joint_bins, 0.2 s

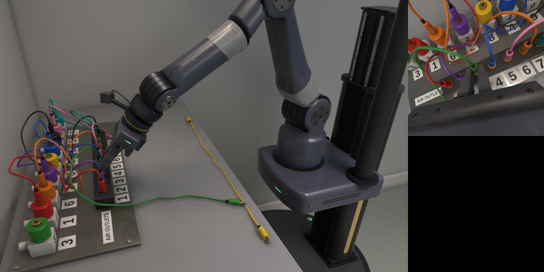R joints -10 34 85 -29 26 42, 653 59 72, 63 -10 -77, -17 -99 0, 11. Torso joints 354. Base. Camera 625 751 498, -27 -84 -48, -95 31 0

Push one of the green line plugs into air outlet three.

128 131 130 122 123 135 0 128 128 128 128
